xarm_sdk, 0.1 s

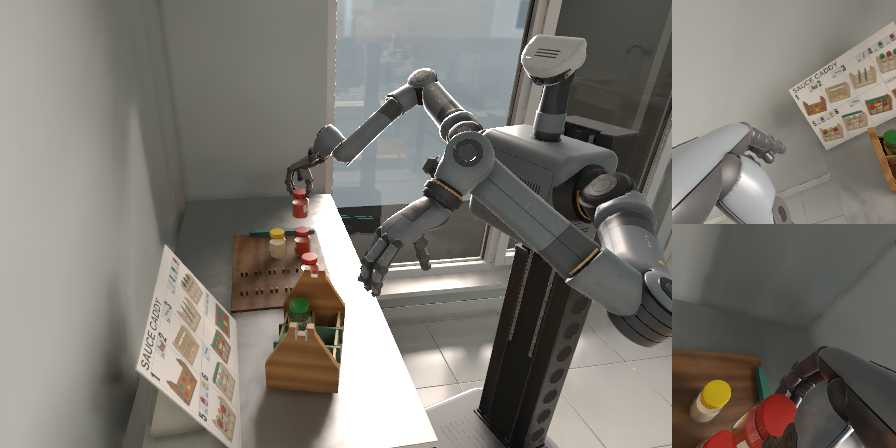R 450 -579 231, 0 0 -100, 54 -84 0, 40, tips 16 14 124, 26 72 125, 6 70 125, -13 42 57. L 568 187 398, 0 0 -100, -100 0 0, 96, tips 17 13 122, 29 -106 123, 6 -107 125, -18 -107 121. Camera 947 725 811, -39 -80 -45, -90 43 2
right.set_servo_cartesian([450.5, -579.1, 230.9, 179.8, -0.2, 32.9])
right.set_gripper_position(356)
right.move_thumb(16.3, 14.3, 123.5)
right.move_index(25.8, 71.7, 124.9)
right.move_middle(5.6, 70.2, 124.8)
right.move_ring(-13.4, 41.5, 57.2)
left.set_servo_cartesian([567.7, 187.4, 398.1, 180.0, 0.0, -90.0])
left.set_gripper_position(850)
left.move_thumb(16.9, 12.6, 122.0)
left.move_index(29.1, -106.0, 123.5)
left.move_middle(5.6, -106.9, 124.6)
left.move_ring(-18.0, -107.0, 121.0)

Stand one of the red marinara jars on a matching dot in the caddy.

right.set_servo_cartesian([484.4, -536.1, 241.7, 179.8, -0.2, 35.4])
right.set_gripper_position(224)
right.move_thumb(18.6, 39.1, 118.5)
right.move_index(24.8, 58.3, 121.8)
right.move_middle(5.6, 57.7, 119.8)
right.move_ring(-13.2, 41.3, 57.2)
left.set_servo_cartesian([568.3, 187.8, 397.9, 180.0, 0.0, -90.0])
